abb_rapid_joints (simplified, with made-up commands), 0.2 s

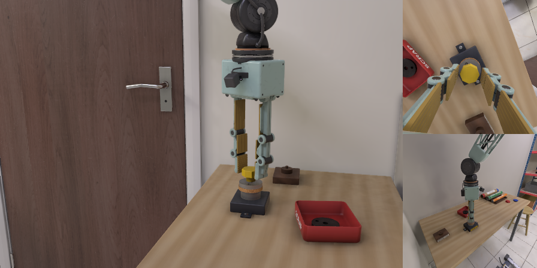R joints -26 50 92 0 38 -30, 793 369 103, 0 0 -100, -83 56 0, 51. Torso joints 153. Camera 938 -532 391, -27 93 -23, 96 28 -1
MoveAbsJ [-25.8,49.8,92.5,0.1,37.8,-30.1], v10, fine, tool0;
g_MoveTo 50.6;
Set_torso [153.0];

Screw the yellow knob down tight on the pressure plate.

MoveAbsJ [-25.8,49.8,92.5,0.0,37.8,-51.0], v10, fine, tool0;
g_MoveTo 50.7;
